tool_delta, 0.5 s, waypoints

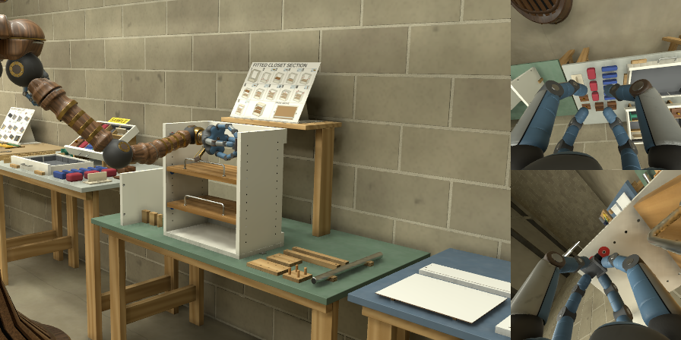R -71 279 2286, 69 4 -73, 73 0 69, 29, tips 0 -29 178, 28 0 181, 0 20 179, -27 0 180. L -1077 167 2978, 15 98 13, -98 14 11, 50, tips 0 35 178, 35 0 179, 0 -35 178, -35 0 178. Base. Camera 726, 0 16 99, 100 -2 0

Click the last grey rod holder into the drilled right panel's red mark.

R501501500499500500485t500516492i468500482m500475485r529500484 L499500501500500500501t500500500i500500500m500500500r500501500 B500500500
